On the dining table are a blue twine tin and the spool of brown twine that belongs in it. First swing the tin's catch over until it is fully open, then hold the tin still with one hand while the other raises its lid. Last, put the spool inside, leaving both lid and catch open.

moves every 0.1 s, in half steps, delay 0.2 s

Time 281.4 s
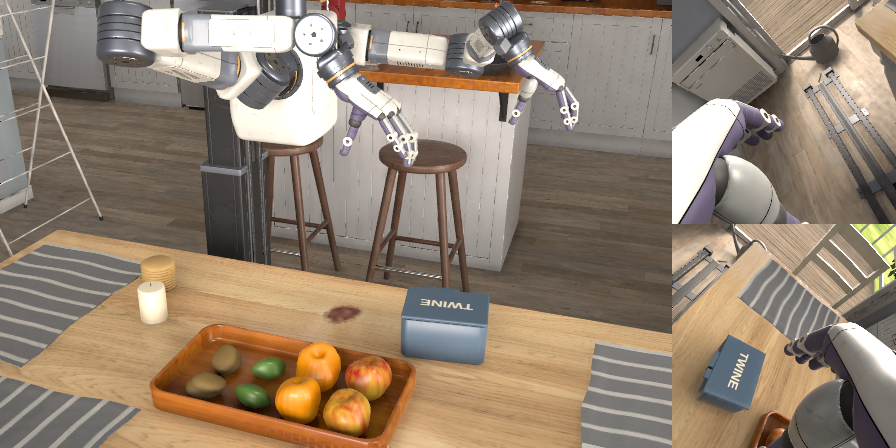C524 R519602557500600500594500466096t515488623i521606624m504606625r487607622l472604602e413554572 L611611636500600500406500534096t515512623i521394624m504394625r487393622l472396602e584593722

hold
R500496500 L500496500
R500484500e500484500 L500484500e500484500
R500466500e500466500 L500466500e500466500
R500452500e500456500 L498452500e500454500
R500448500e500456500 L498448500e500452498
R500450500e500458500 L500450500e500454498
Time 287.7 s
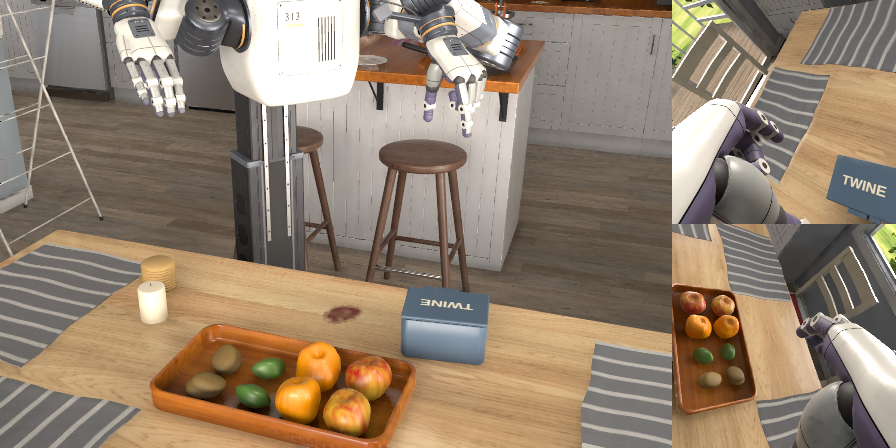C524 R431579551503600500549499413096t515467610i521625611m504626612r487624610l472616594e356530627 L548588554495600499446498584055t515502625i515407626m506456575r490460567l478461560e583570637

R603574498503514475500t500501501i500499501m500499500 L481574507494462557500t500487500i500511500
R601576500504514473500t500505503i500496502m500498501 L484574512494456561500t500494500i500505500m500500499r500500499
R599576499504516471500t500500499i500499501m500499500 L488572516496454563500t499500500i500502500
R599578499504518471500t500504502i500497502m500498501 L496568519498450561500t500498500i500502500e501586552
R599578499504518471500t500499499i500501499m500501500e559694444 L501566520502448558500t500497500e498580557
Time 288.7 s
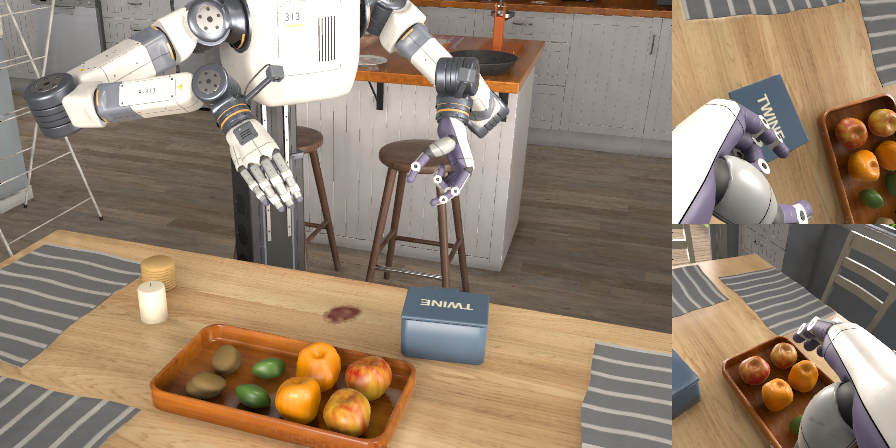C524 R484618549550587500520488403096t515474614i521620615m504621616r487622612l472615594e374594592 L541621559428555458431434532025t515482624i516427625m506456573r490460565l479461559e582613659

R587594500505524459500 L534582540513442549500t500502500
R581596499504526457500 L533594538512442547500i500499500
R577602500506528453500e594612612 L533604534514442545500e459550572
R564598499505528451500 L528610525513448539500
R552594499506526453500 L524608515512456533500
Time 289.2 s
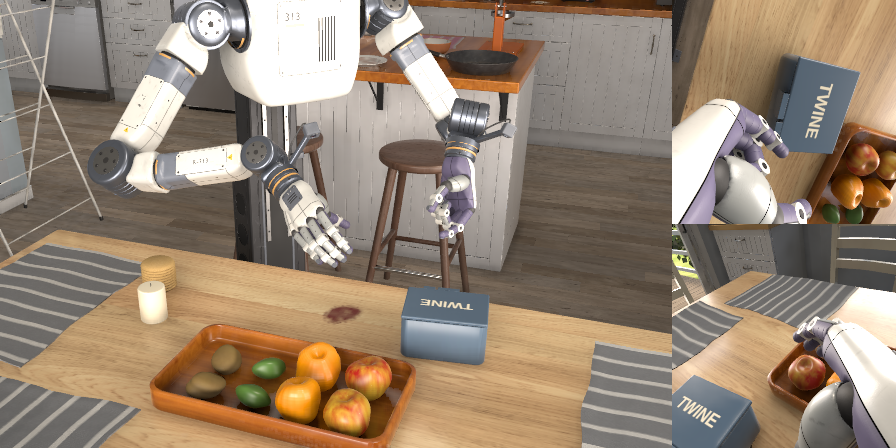C524 R508641549576565490496490401096t515474614i521620615m504621616r487622612l472615594e396629607 L550640568440529426462408494027t515483624i515424626m506456574r490460566l479461559e575630680

R534580499506520469500 L510588497507472521500
R522564499502510486500 L499562480
R510538497 L495534478
R501518496
L498500498
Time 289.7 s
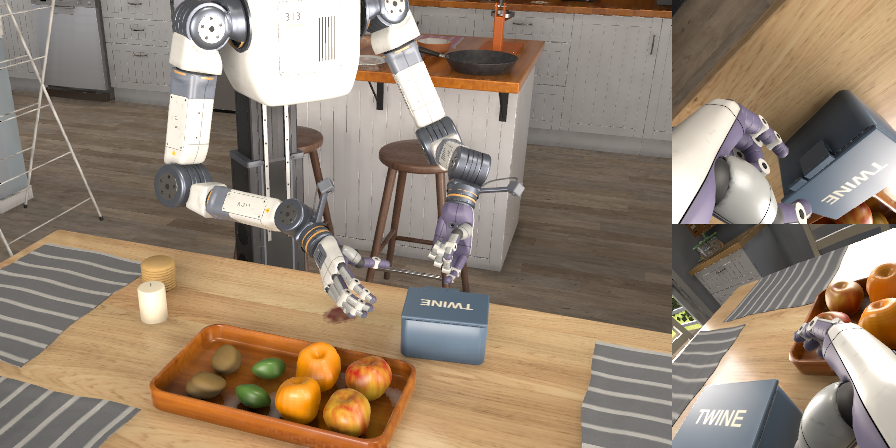C524 R522662548590538477476500403096t515474614i521620615m504621616r487622612l472615594e420645634 L555664569460524412491403478027t515482624i515424626m506456574r490460566l479461559e564638687

hold
hold
hold
R508508499t500501501m500499500r500498501l500502498 L500512486500498500500
R514518500500498500500t500505503i500498501m500498501 L498522474500496500500
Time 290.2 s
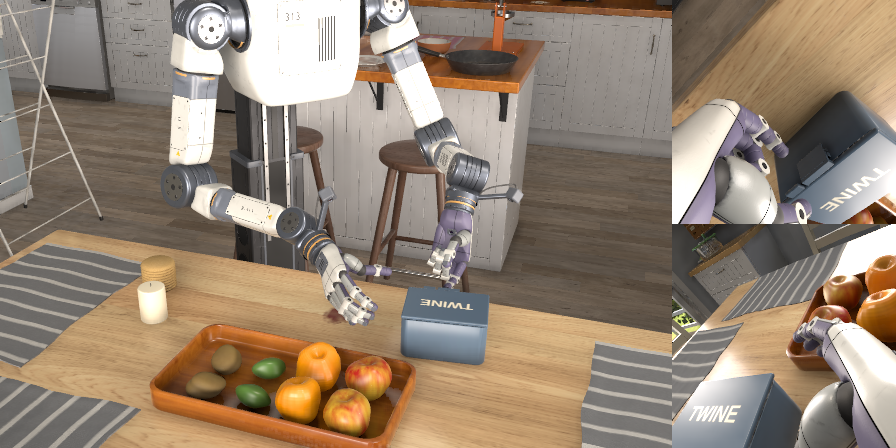C524 R522664548590538477475499403096t515474614i521620615m504621616r487622612l472615594e421646635 L554666568460524412490403478027t515482624i515424626m506456574r490460566l479461559e564638686

R524532499502496500500t500502501i500499500m500499500 L496528470500494500500
R528542496502496500500t500505502i500498501m500499500 L496526470
R534542495500496500500t500507503i500497502m500498501 L497518474502496500500
R536538495t500507503i500497502e544502498 L497508478
R530528496 L498504482
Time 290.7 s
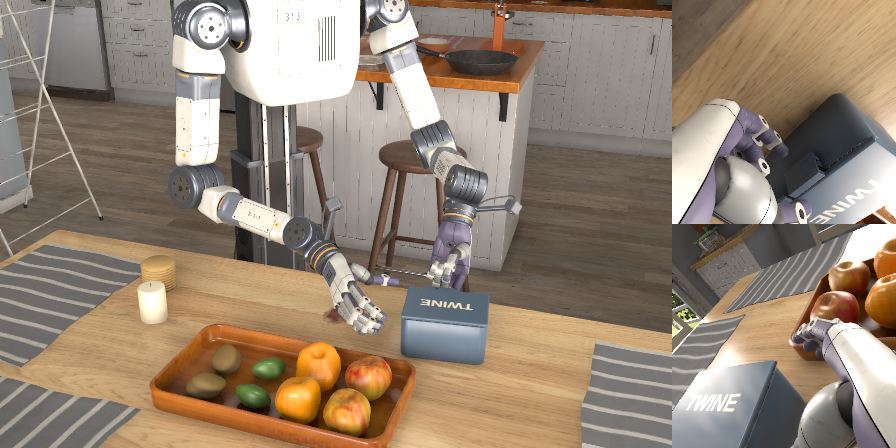C524 R527671547590538479478500403096t515478617i521619615m504620616r487620613l472615594e429647635 L554672561462524410491403478027t515482624i515424626m506456574r490460566l479461559e560638680

R522518497t500492497i500502499m500501500 L498500482
R512506498t500491496m500502500 L496498488
R504502499
R500502500500500500500
Lt500495500i500506500
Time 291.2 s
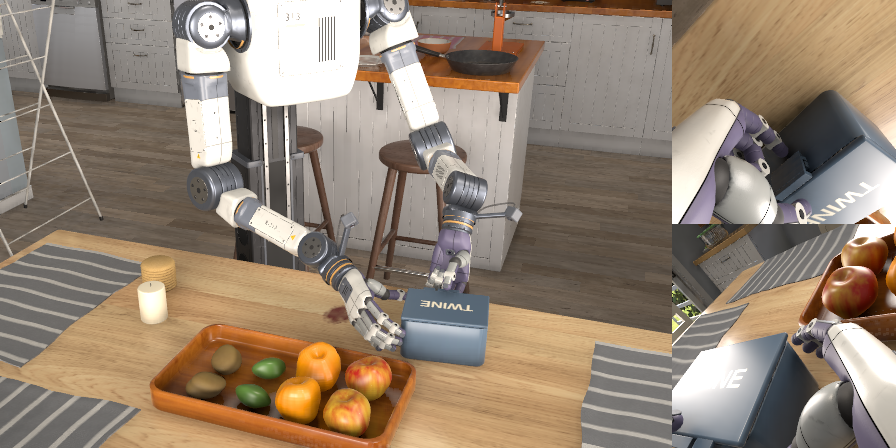C524 R533676546591538480478500402096t515476616i521618616m504619617r487620613l472615594e436647635 L553672557463525410491403477027t515482624i515423626m506456574r490460566l479461559e559637676

hold
Li500506500
Lt500496500i500506500
Li500506500
Lt500496500i500507500
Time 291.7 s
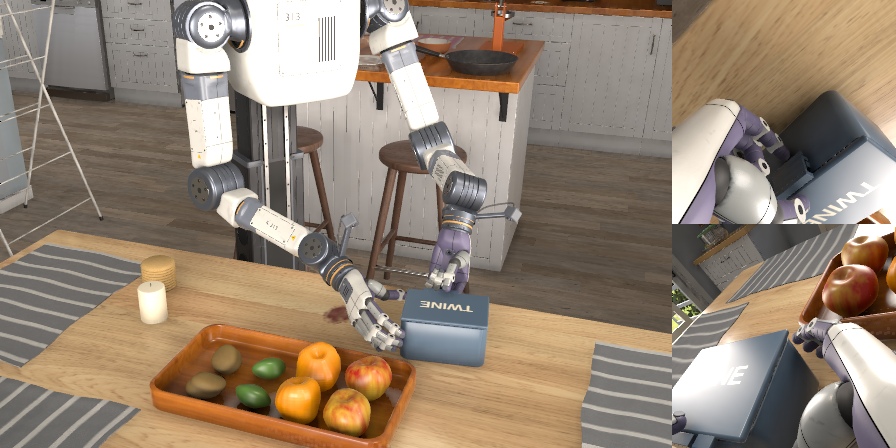C524 R533677546591537480479500402096t515474615i521619616m504620617r487620613l472615594e436647635 L553672557463525410491403477021t515478624i515428626m506456574r490460566l479461559e559637676

Lt500496500i501507500
Lt500501500i501507500
Lt500499500i500504499
Lt501486496i502514495m500500499r500500498l500500499
Lt502473492i504524490m500500497r500500497l500500497
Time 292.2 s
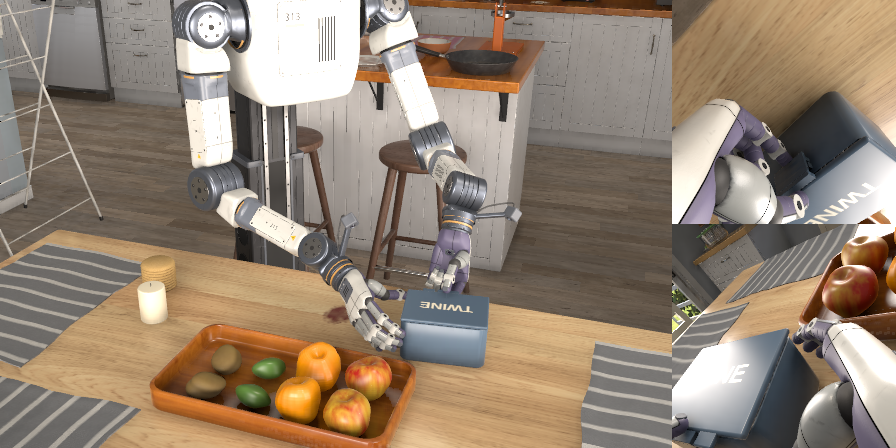C524 R533677546591537480479500402096t515474615i521619616m504620617r487620613l472615594e436647635 L553672557463525410491403477015t515476625i515436626m506456574r490460566l479461559e559637676

L500500500t503466487i506530486r500500497
Lm500500497r500500497l501500497
L500498500510500497500i506531485m500500497r500500497
L500496500522500495500m500500497r500500497l501499498e514482472
L500496500531500494500m500500497r500500497l500500498
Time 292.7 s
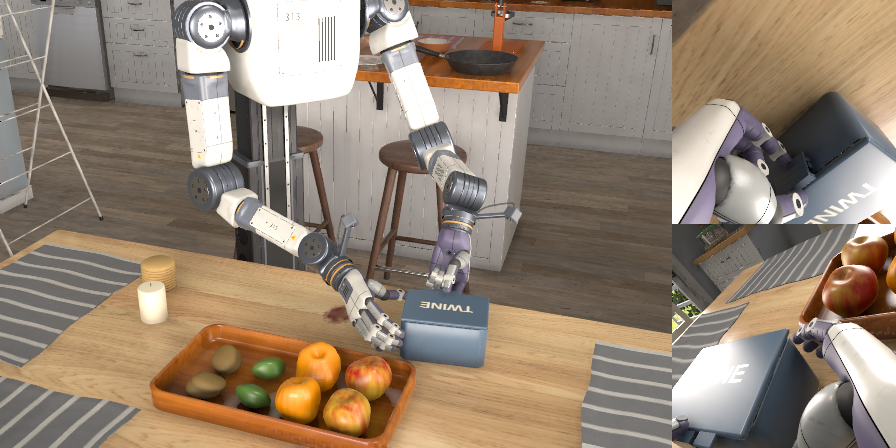C524 R533677546591537480479500402096t515474615i521619616m504620617r487620613l472615594e436647635 L553672557463525410491403477012t515474624i515438625m506456571r490460562l479461556e559637675

R500500498 L502498500535500493500
L500494498535500493500t504468488i506530486m500500497r500499497l500500498
L500496498533502493500i503516493m500500497l500499498
L500496500531502494500
R500500500 L500496502529500494500t504471489m500500497r499499499l500499499
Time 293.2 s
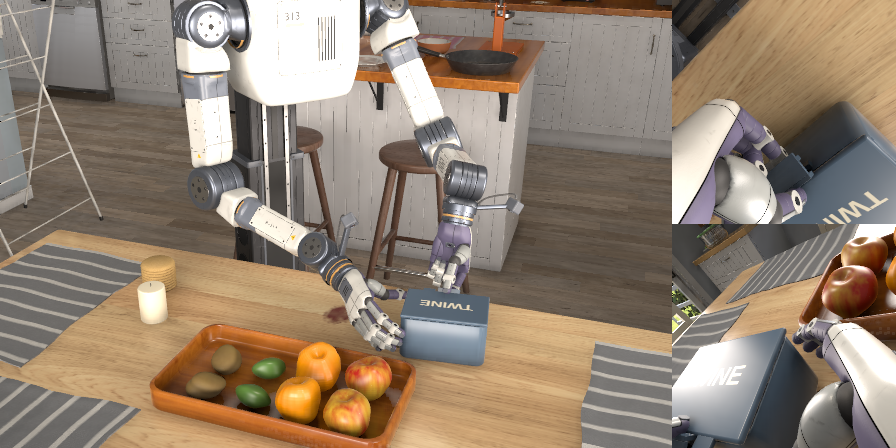C524 R533676546591537480478500402096t515474615i521619616m504620617r487620613l472615594e436646635 L553671557465547419486412454004t515472623i517448622m506456567r490460559l479461553e562631666

L500498502520500495500i504519490m500499498l500499499
hold
Lm500499499r500499499l500499499
hold
Rt500501501i500501500m500499500r500499501l499500500 Lt504480493i503516493
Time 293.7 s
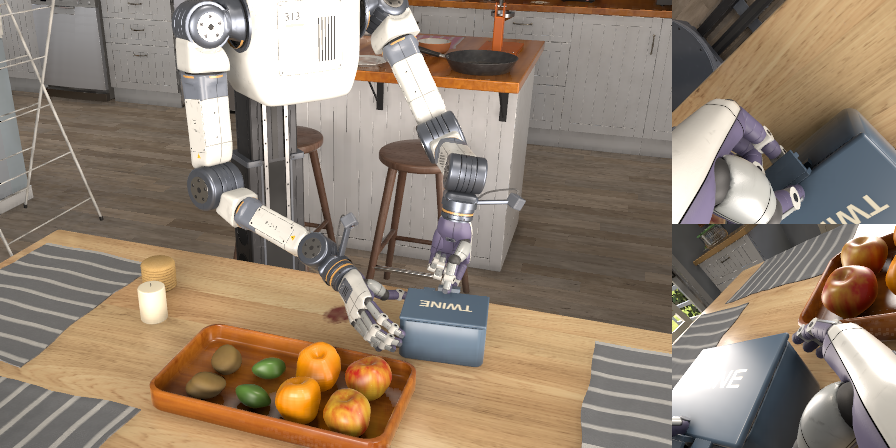C524 R533676546591537480478500402096t515474615i521619616m504620617r487620613l472615594e436647635 L553670558467563430482423439003t515469623i517446623m506455563r490458557l478459551e561626657

Rt500504502i500499501m500498501 Lt501493498i501505498
Rt500501501i500501500m500499500r500499501 Lt500501500i500499500r500501501l500501501
Rt500503502i500498501m500498501l500501499 Lt500503500i500497500
Rt500499500i500499501m500500501 Lt500504500i499495500
Lt500507500i499487501m500499503r500500503l500500501
Lt501507501i499487502m500501505r500501504l501501505
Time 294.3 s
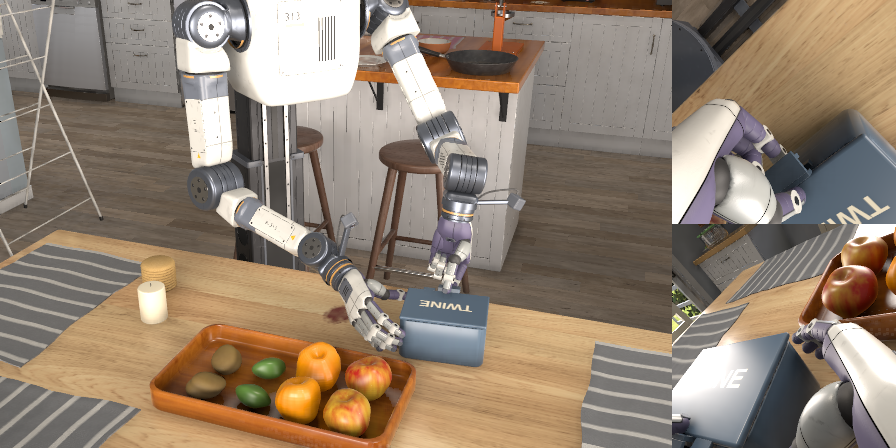C524 R533676546591537480479500402096t515477617i521619616m504618618r488619614l472614595e436647635 L553670558467563430482423439007t515472623i517445623m506455563r490459557l478459552e561626657

Lt500505501m500502508
Lt500500501m500501505r500501505l501501503
R501498496500498500500 L498496502496498499500t500497500r500500504l500500502
R503498494500496500500t500501501i500498501m500497501r500497502l499500500 L498490502492498497500t500497500m500500502l500500502
R505498491500496500500t500503501i500497501 L499486504485498496500m500500502r500500502
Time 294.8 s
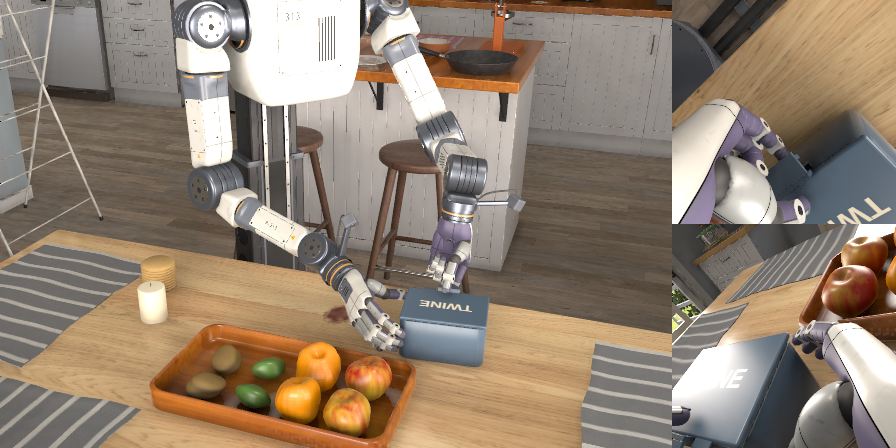C524 R533676546591537480479500402096t515476617i521618617m504619619r488619614l472614595e436647635 L553670558467564430482423439021t515480624i516430625m507456570r490460562l478460556e561626657

R505498493500496500500t500507503i500495502m500497501 L497484505481498494500m500500502r500500502l500500502
R503498495t500502500i501500500m500499500l500501499 L497486508482498498500m500500502
Rt500502501i500499501r500498501l500498502 L501486510482498502500l501500501
Rt500503501i500499501m500499500r499500500l500501499 L503488508484500504500m500500502
Rt500498499i500501500m500501500r500501500l500502498 L503492506488500504500i499500500
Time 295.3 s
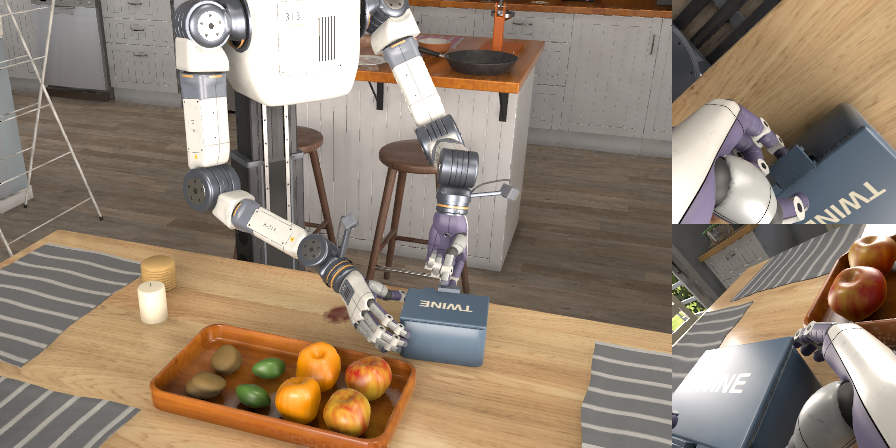C524 R534676545591537483481500402096t515480618i521615618m504615620r488616616l472612597e434646631 L553666559470554421481416450019t515477624i516430625m507456573r490460566l478460559e562631666

Ri500501499 L500494502492500503500
Rt500497499m500501500
L500500500
Rt500504502i500497502m500495503r500493504l500494504 Li500501500
Rt500505503
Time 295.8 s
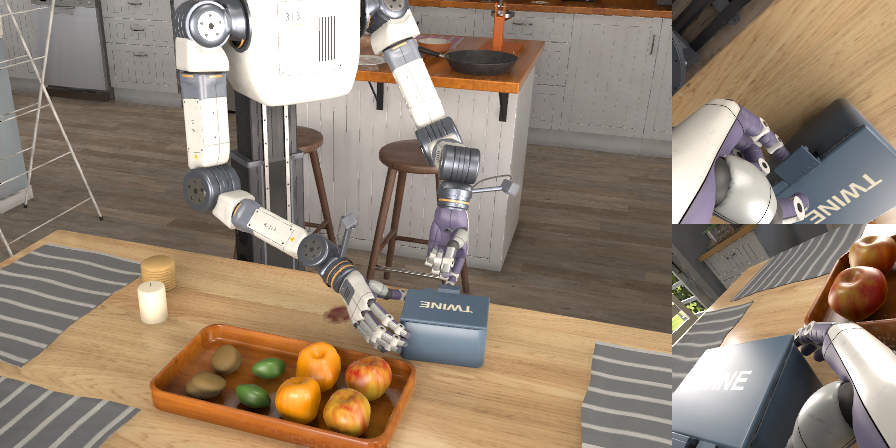C524 R534676545591537483481500402096t515479618i521615618m504616620r488617616l472613596e434646631 L553664560469547417484412456019t515477624i515429626m507456574r490460566l479460559e562633669

Ri500497502m500495503l500495504 Li500502500
Rt500502501i500501499m500497502
Ri500499500m500500499r500498501l500498502
Rt500505501i500498501m500500499r500498501
Rt500506502i500496502m500499500r500500499l500500499 Li501502499
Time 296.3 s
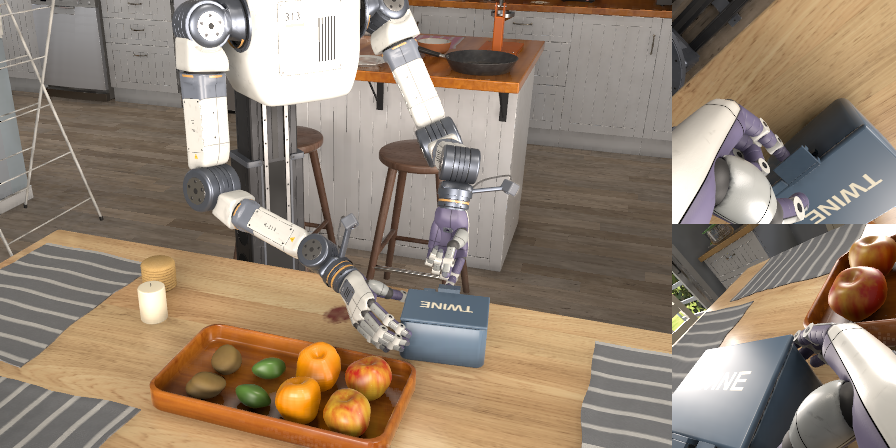C524 R534676545591537483481500402096t515483620i521613620m504610623r488610620l472607600e434646631 L553665560469547417484412456019t515477624i515429626m507456574r490460566l479460559e562633669

Rr500498501l500499501
hold
Rl500498501
Ri500496502
Rm500499501r500498501 L500496500
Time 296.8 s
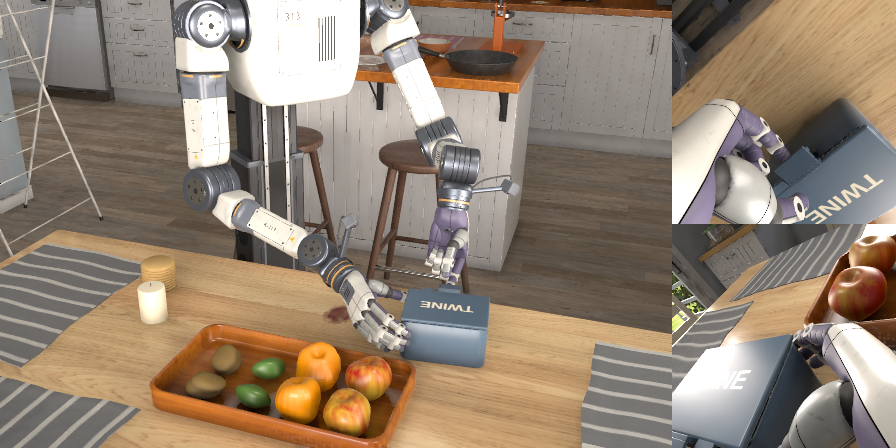C524 R534676545591537483481500402096t515486621i521612620m504610623r488608621l472605601e434646631 L553665560469547417484412456019t515477624i516430625m507456574r490460566l479460559e562633669

L500484498i499500500
L501468496498502500500
L501454492494502503500e515490492
R502500500 L502444488494502503500
L501432476492502503500
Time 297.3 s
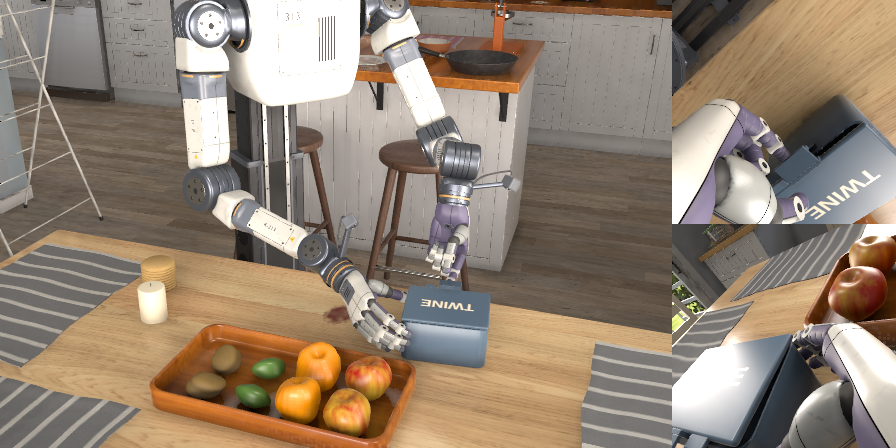C524 R534676545591538483482500402096t515486622i521613620m504610624r488609621l472604602e434646631 L553661559469546417483411457019t515477624i515430625m507456574r490460566l479460559e563632668

L497424464492500503500
L493426450490500503500
L490430441490500503500i500500501
L487442431492500503500
R502500500 L486452423490500503500
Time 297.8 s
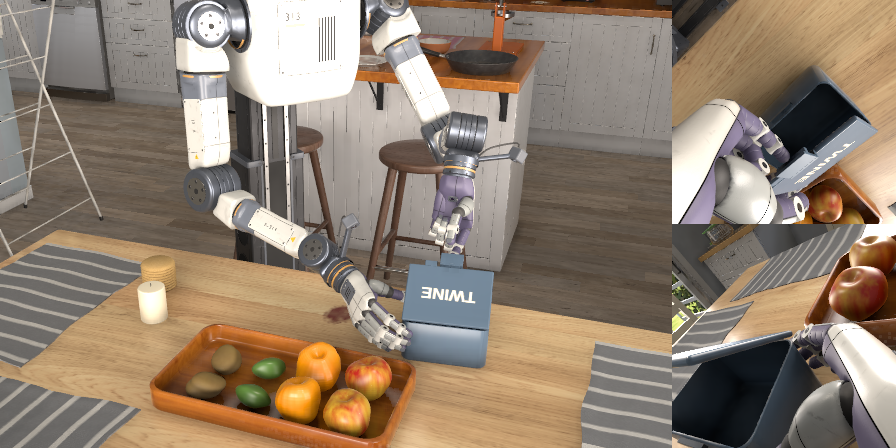C524 R534676545591538483481500402096t515486622i521613620m504610624r488608621l472604602e435646631 L553643552467539414486408463019t515477624i515430625m507456574r490460566l479460559e565627661

L485468417490500503500e484456440
L485480417490500503500e484452442
L483492422492500503500e489448449
Rt498503500r500498500 L484502427492500503500e496446454
L490510439494500503500i500500499e499450462
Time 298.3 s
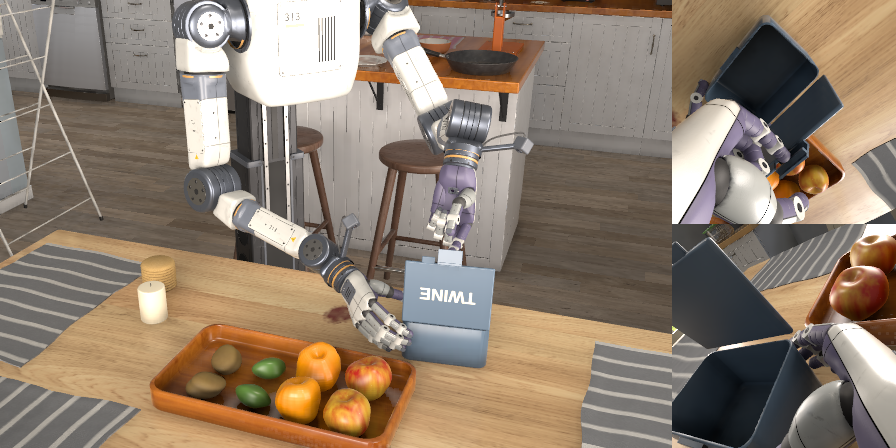C524 R535676545591538483481500402096t515486622i521613620m504610624r488608621l472604602e435646631 L548631529465531411489405472019t515477624i515429626m507456574r490460566l479460559e560613642

R502502500 L491512447494500503500e495456466
L492514459494500501500e492464473
L494512471i500501500e493470479
L498508484
Li501503500
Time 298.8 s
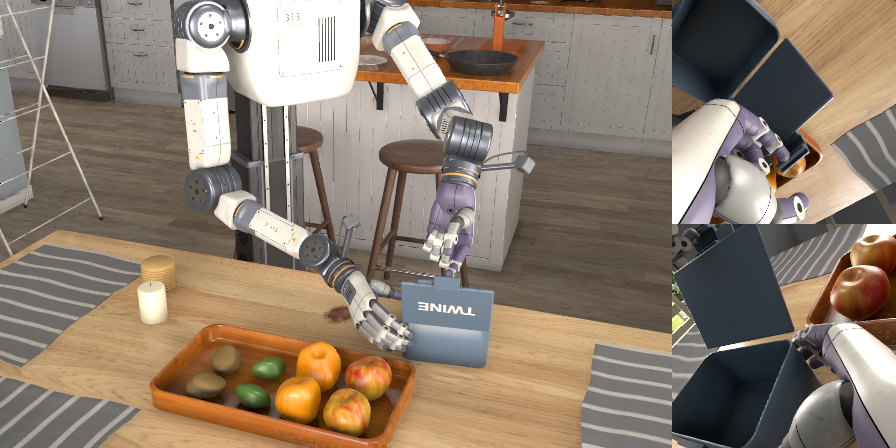C524 R535676545591537483481500402096t515487621i521613620m504610624r488608621l472604602e435646631 L545633516465525410491403476020t515477624i515428625m507456574r490460566l479460559e558603634

hold
R500500500 Li500501500
Rt499502501r500499500l500499501 L503500504
Rt500501500i500499500l500500501 L507498521e527514521
Rt500499499i500501499m500501499r500501499l500501499 L514498545e546532542
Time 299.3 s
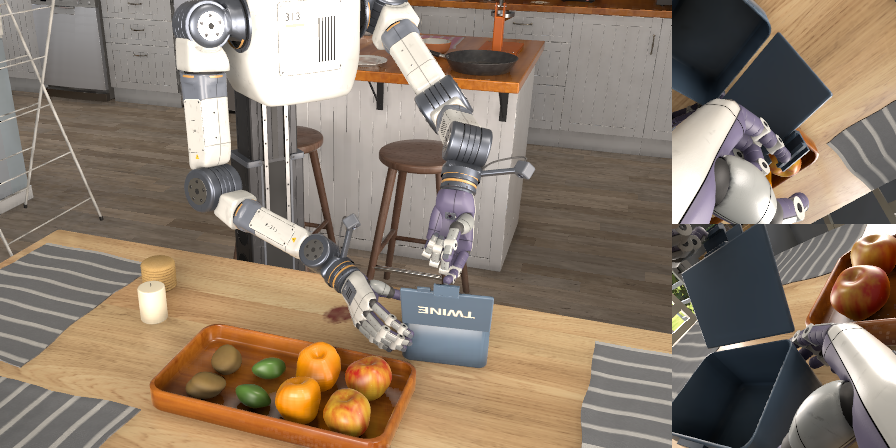C524 R535676545591538483481500402096t515486621i521613620m504609624r488608621l472604602e435646631 L545634514465525410491403477019t515477624i515430625m507456574r490460566l479460559e558601633

Rt500497498i500504498m500504498r500504498l500504497 L528498569e559546563
R498496502t499495498i500506497m500506497r500505497l500505496 L540496585e565548576
R480482505t499493497i500505496m500508495r500509495l500509494 L552496588e563540580
R463468507498496500500i500502498r500507495 L560498585e559532581
R449462509490486499500t498496498r500505497l500505496 L565500578e555522575
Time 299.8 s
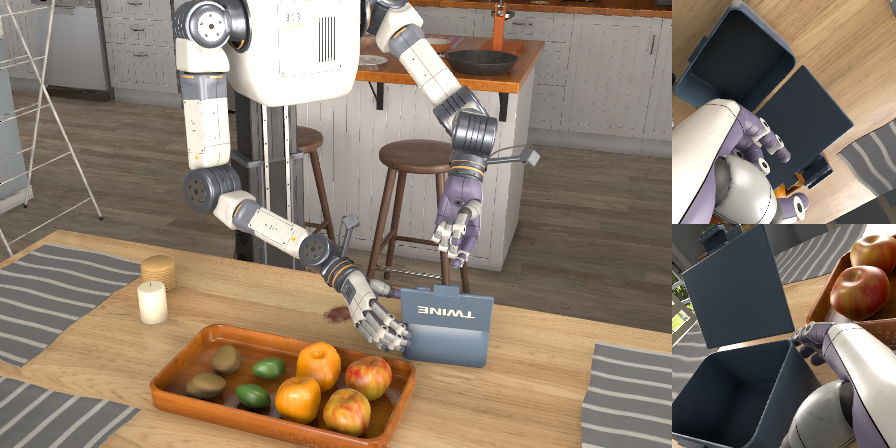C524 R535675545591538483481500402096t515482619i522617618m504614621r488613618l472608599e435646631 L552633529465525410491403477019t515477624i515430625m507456574r490460566l479460559e569609644

R443462510482472498500t499498499l500502498 L570502573e550514574
R443466512470454500500t501498499 L576504566e546508570
R445472511462442499500t502502501i499495503m500494504r500494504l500494504 L579506562e541504567
R441474510458436500500t502512506i499489507m500488507r500487507l500489508 L583508561e539500565
R439474512456434500500i500489507m500488507r500487506l500490508 L582506555e534496560
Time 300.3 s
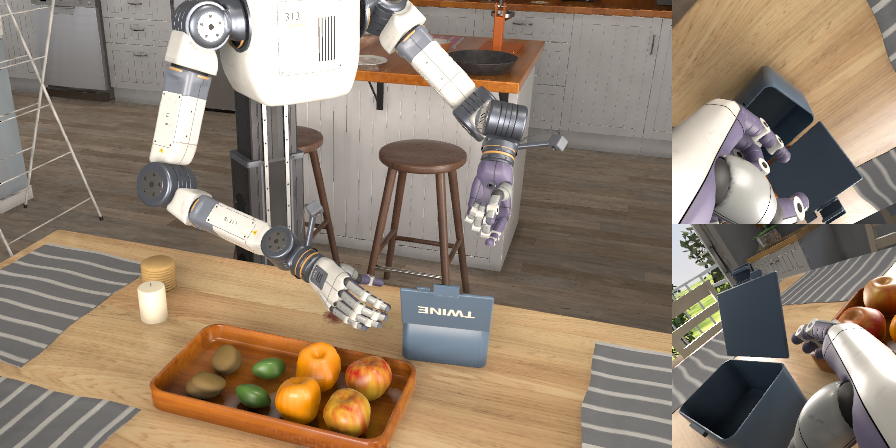C524 R520665549593537503512479403096t515477617i521617617m504618619r488618615l472614595e407639618 L573634550465525410491403477019t515477624i515430625m507456574r490460566l479460559e586615668

R436474517456432500500t500509505i500489506m500488504r500488503l500491506 L569504545e527496547
R434476519456434500500m500495501r500497501l500498502 L549504532e516496532
R432478519456434500500t500504502m500495500r500496500l500499501 L524504515e508498517
R430478522456434500500i500496501m500497500
R427480526456432500500t500505501l500499501
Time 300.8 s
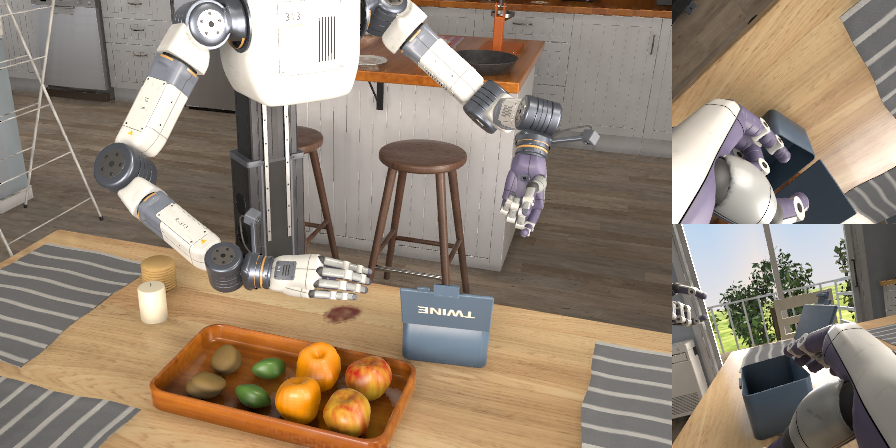C524 R504660554582545536557449435096t515488623i521604625m504603625r488604621l472602603e396628605 L588635561465525410491403477019t515477624i515430625m507456574r490460566l479460559e592614677

R425482528456434500500t500505501l500497501 L500498500
R421484531456432500500t500502500
R420486535456432500500
R416488538456434500500l501498501
R413490542456434500500t500499500l501499501
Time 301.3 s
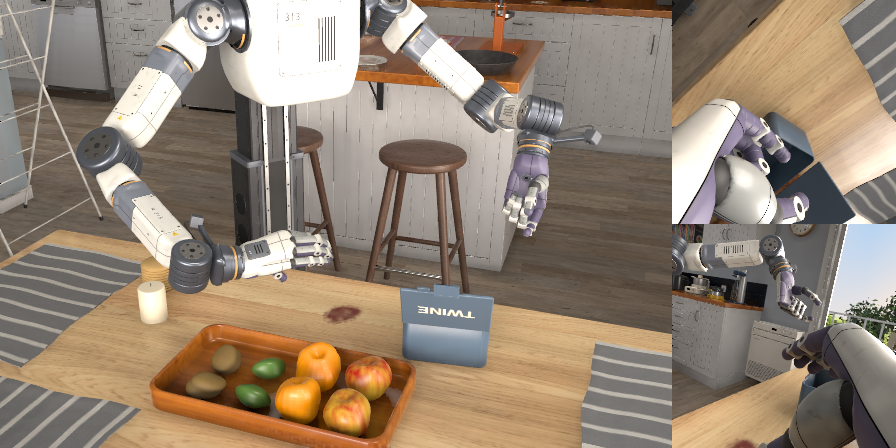C524 R483656563553565555577436501091t515495625i521600626m504600625r488601621l472600604e393616593 L588635561465525410491403477019t515477624i515430625m507456574r490460566l479460559e592614678

R409490545456434500500l501499501
R407492547456432500500 L500500500
R404496549456432500500l500501499
R400498552456434500500
R397500556456434500500
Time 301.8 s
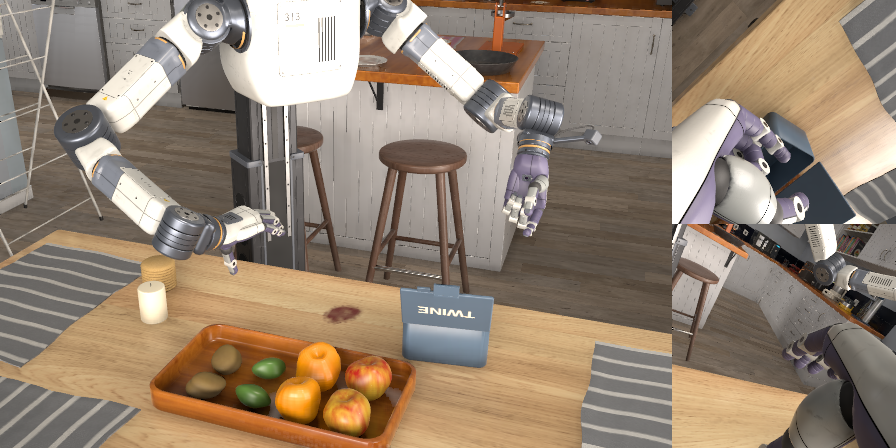C524 R455654576518588544552454572092t515493624i521600626m504600626r488601621l473598605e383602589 L588635561465525410491403477019t515477624i515430625m507456574r490460566l479460559e592614678

R393502559456434500500l500499501
R391506559458436502500
R391508559460438501500
R399508556468450500500l500501499
R406506551478464499500
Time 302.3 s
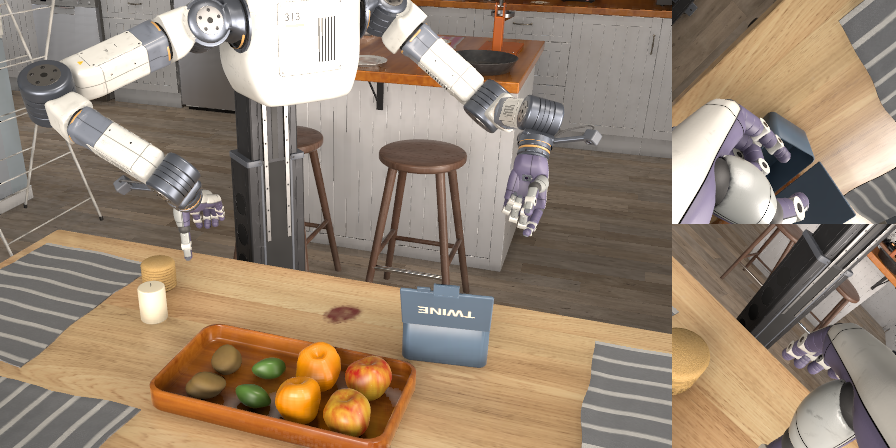C524 R426656590501599511500489599092t515493624i521600626m504600626r488601621l473598605e366579596 L588635561464525410491403477019t515477624i515430625m507456574r490460566l479460559e592614678

R423506539488482500500
R443506526
R468504514
R490500503502500500500
R500500500
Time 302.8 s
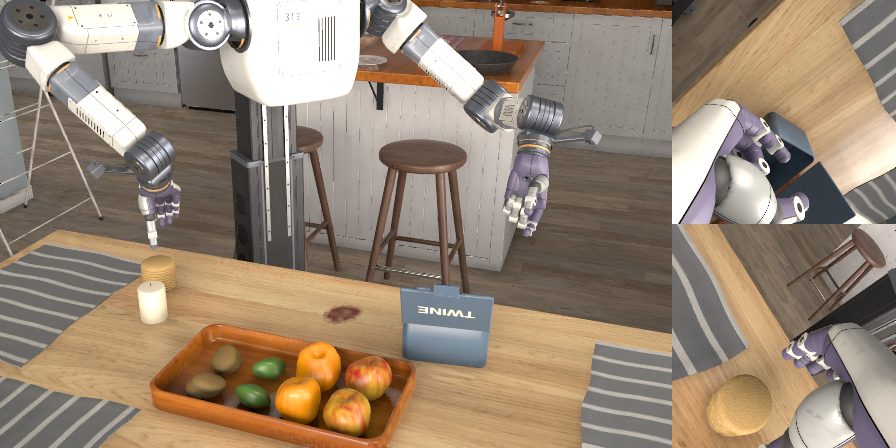C524 R408657599500600499484501599092t515493624i521600626m504600626r488601621l473597606e361557600 L588635561465525410491403477019t515477624i515430625m507456574r490460566l479460559e592614678

hold
R500504500t500501500i500499500r500498500l499502499
R501518504t500505501i500498500m500499500
R501538508t500502500m500498500
R499554510t500506501i500498500
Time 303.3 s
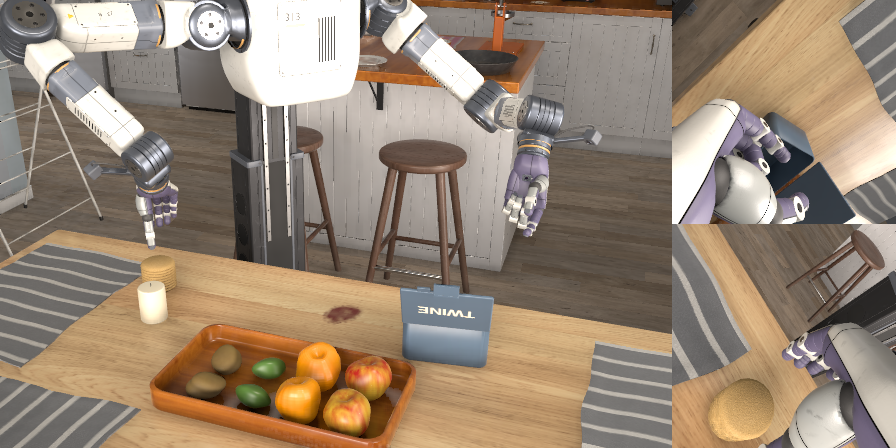C524 R408659599500600500484500599090t515495625i521599626m504600625r488599621l473596606e361558600 L588635561465525410491403477019t515477624i515430625m507456574r490460566l479460559e592614678

R499564508t500498500i500501500m500501500
R499564504i500501500m500499500
R500560502t500501499i500497500m500496500r500496500l499500500
R500552500t500503500i500498500m500499500
R500540500t500501500i500498500m500497500
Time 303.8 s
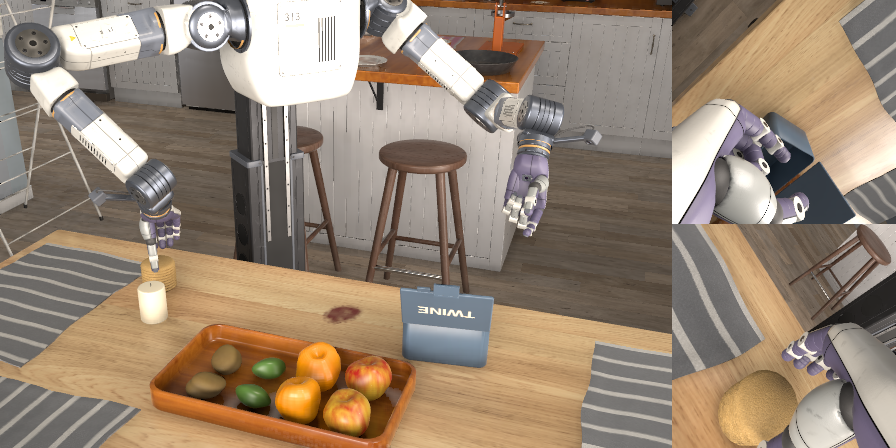C524 R408673601500600500484500599089t515495625i521599626m504599625r488599621l473596606e361569599 L588635561465525410491403477019t515477624i515430625m507456574r490460566l479460559e592614678

R500522500t500501500
Rt500508501i500496501m500496500l500502499
Rt499500500i500501500m500499500
R500500500t500505500i500497500m500498500r500496500l500499501
Rt500505499i500493499m500490500r500488500l500489502
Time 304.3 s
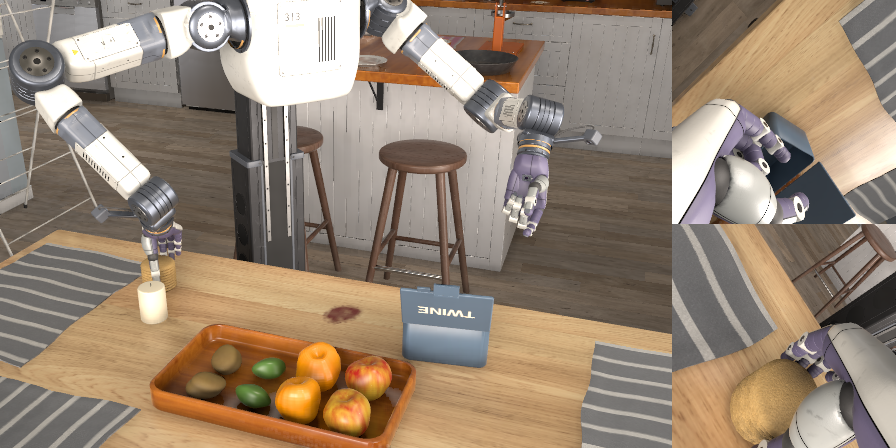C524 R408680601500600500484500599077t515502626i521594626m504594625r488595621l473594608e362577600 L588635561465525410491403477019t515477624i515430625m507456574r490460566l479460559e592614678

Rt500507499i500491499m500488500r500487500l500488501
Rt500507499i500491499m500488500r500487500l500494500
Rt500496500i500489500m500501500r500495500l500496500
Rt500505500i500499500m500500499r499500500l500501500
Rt500514500i500499500m500499499
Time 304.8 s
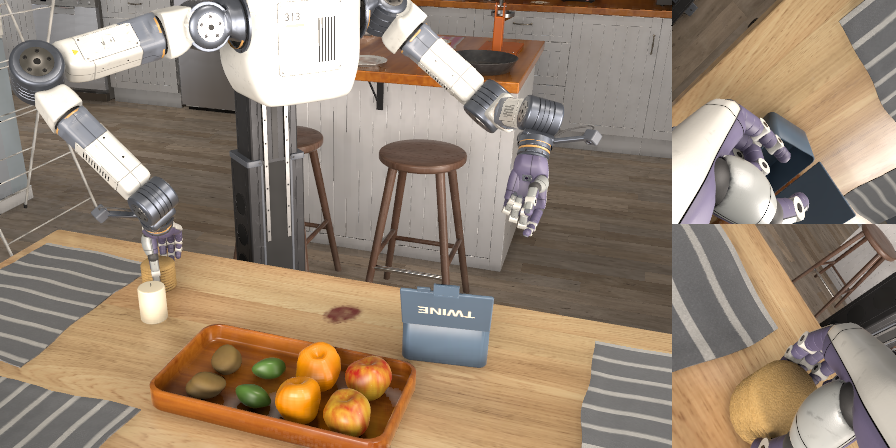C524 R408680601500600500484500599064t515505624i521585625m504584626r488580621l473583609e362577600 L588635561465525410491403477019t515477624i515430625m507456574r490460566l479460559e592614678

Rt501522499i500498500m500495499
Rt501517499i500494500
Rt501516498i500489499m500491499r500498500l500498500
Ri500488499m500490499r500497500l500497500
Rt500515498i500488499m500490499r500496500
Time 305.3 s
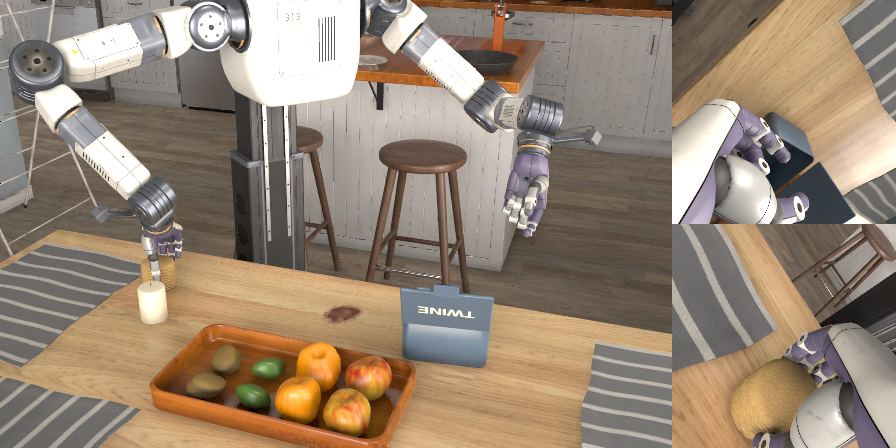C524 R408680601500600500484500599061t516510625i521586625m504586625r487581621l473583609e362576600 L588635561465525410491403477019t515477624i515430625m507456574r490460566l479460559e592614678

hold
R500496500
R500478500
R500454500
R500422500
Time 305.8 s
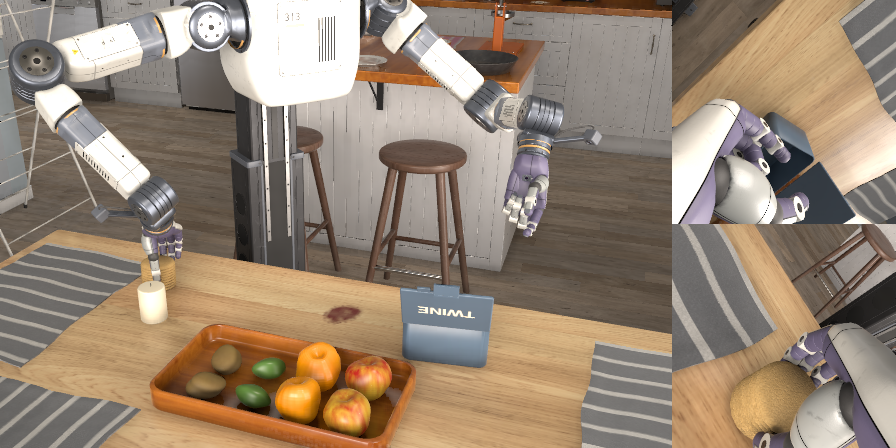C524 R408679601500600500484500599057t515511624i521583625m504582625r487577621l473580609e362576600 L588635561465525410491403477019t515477624i515430625m507456574r490460566l479460559e592614678

R504400499
R517392494500506500500
R534402485500514500500
R565440471500526500500
R589478458500538500500
